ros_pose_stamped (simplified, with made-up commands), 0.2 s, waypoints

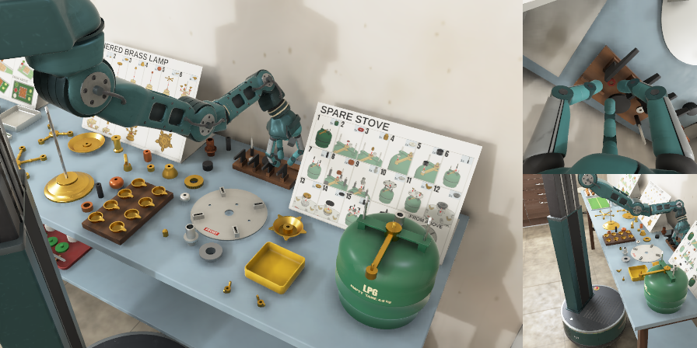R 579 259 67, 0 0 -100, -78 62 0, 27, tips 0 -22 153, 19 11 152, -19 11 152. Base. Camera 113 -849 928, 27 75 -61, 94 -34 0
pose: {position: {x: 0.5789, y: 0.2586, z: 0.0672}, orientation: {x: -0.435, y: 0.900, z: 0.001, w: 0.002}}
gripper: {position: 0.0271}
thumb: {thumb_x: 0.0000, thumb_y: -0.0221, thumb_z: 0.1528}
index: {index_x: 0.0189, index_y: 0.0109, index_z: 0.1523}
middle: {middle_x: -0.0187, middle_y: 0.0108, middle_z: 0.1523}
base: {forward: 0.0000, left: 0.0000, turn_left: 0.000}

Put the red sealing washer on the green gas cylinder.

pose: {position: {x: 0.5788, y: 0.2587, z: 0.0669}, orientation: {x: -0.435, y: 0.900, z: 0.001, w: 0.002}}
gripper: {position: 0.0276}
index: {index_x: 0.0192, index_y: 0.0110, index_z: 0.1524}
middle: {middle_x: -0.0191, middle_y: 0.0109, middle_z: 0.1524}
